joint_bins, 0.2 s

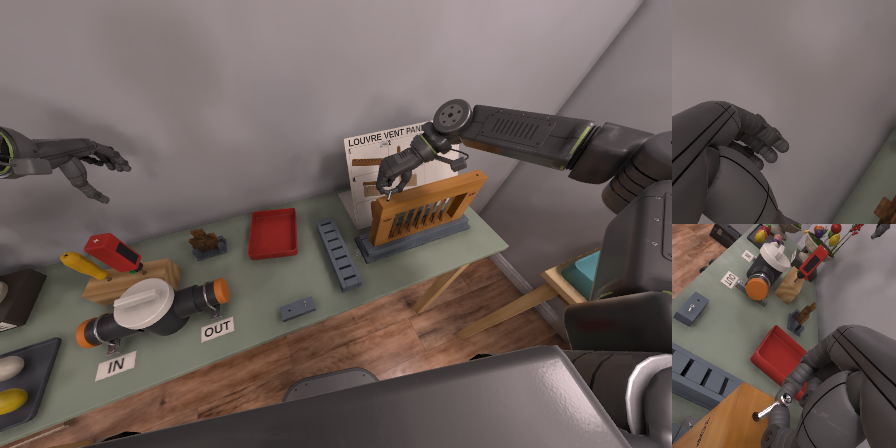R joints 100 57 -109 91 138 -61 -72, 502 -210 1037, -3 11 -99, 1 99 11, 0, tips 15 30 91, 16 43 92, 5 37 59, -8 34 53, -18 33 48. L joints 105 81 -91 114 79 -61 27, 514 340 1151, 14 -3 -99, -97 17 -14, 63, tips 13 -2 104, 18 -77 105, 4 -77 105, -11 -77 102, -23 -76 91. Torso joints 769. Base. Head -10 52. Camera 128 -13 1432, 60 -11 -79, -18 -98 0

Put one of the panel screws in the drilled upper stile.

128 128 128 129 128 129 129 0 128 128 128 128 128 128 128 128 128 128 128 128 128 128 128 128 128 128 128 128 128 128 198 128 128 128 128 128 128 128 128 128 128 128 128 128 128 128 128 128 128 128 128 128
